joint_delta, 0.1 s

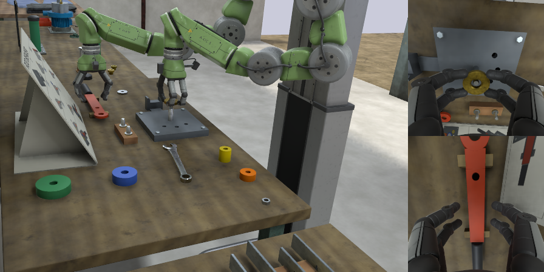R joints 19 13 48 47 131 140 108, 557 -347 932, 0 7 -100, 100 0 0, 56, tips 18 -36 146, 18 36 146, -18 36 146, -18 -36 146. L joints -48 -19 83 48 58 -145 18, 356 -110 968, 1 0 -100, -3 100 0, 28, tips 18 23 129, 18 -20 130, -18 -22 130, -18 22 130. Torso joints 755. Base. Camera 821 1112 1424, -40 -83 -39, -91 41 7

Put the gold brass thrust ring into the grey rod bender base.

R500500500500500500500501t500500500i500499500m500499500r500501500 L500502471516480526480485t500496498i500509496m500508497r500490496 B500500500
